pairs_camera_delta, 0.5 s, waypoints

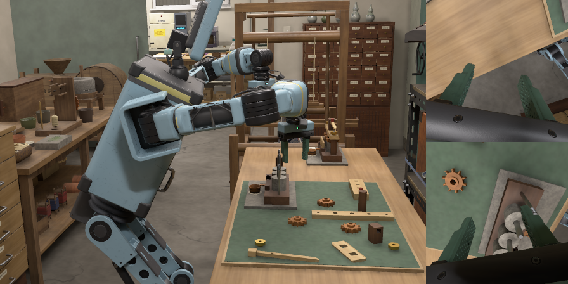R 274 52 1824, 2 97 25, -93 11 -34, 65. L 201 -135 2241, 3 97 24, -73 19 -66, 62. Base. Camera 671, -3 -97 -24

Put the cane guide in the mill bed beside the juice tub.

R: position x=+47 y=+89 z=-170 rotation rx=-0.1 ry=+2.4 rz=+0.7 | L: position x=+0 y=+0 z=+0 | base forward=+0 left=+0 turn_left=+0.0
